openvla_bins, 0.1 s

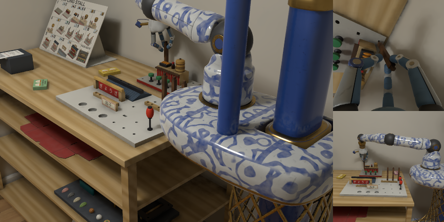R -5 -281 1769, 26 73 63, 70 -59 40, 17, tips 0 -23 147, 12 5 148, -12 5 147. Base. Camera 647, 1 -90 -43

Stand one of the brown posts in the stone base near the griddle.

128 129 128 130 128 129 4 128 128 128 128 128 128 128 128 128 128 128 128
